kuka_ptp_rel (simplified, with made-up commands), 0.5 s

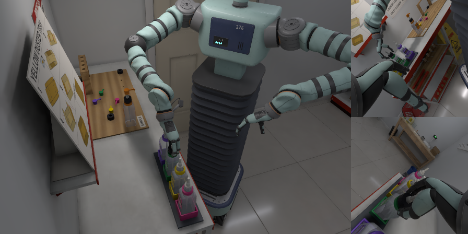R joints 71 35 -77 78 83 -50 28, 545 -23 169, 0 -1 -100, 67 74 -1, 41, tips 12 13 104, 17 66 105, 4 66 105. L joints 65 85 -90 131 78 -30 14, 337 211 182, 0 0 -100, -50 87 0, 81, tips 13 10 103, 18 -89 104, 3 -90 105. Torso joints 403. Base. Camera 1122 280 879, -68 -35 -65, -47 89 1

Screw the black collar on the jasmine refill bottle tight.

R: PTP_REL {A1 -1.97, A2 -2.27, A3 5.50, A4 -8.17, A5 20.52, A6 -4.78, A7 -34.36}
R: GRIP(40.4)
L: PTP_REL {A1 -0.03, A2 0.04, A3 0.04, A4 0.11, A5 -0.16, A6 -0.04, A7 0.18}
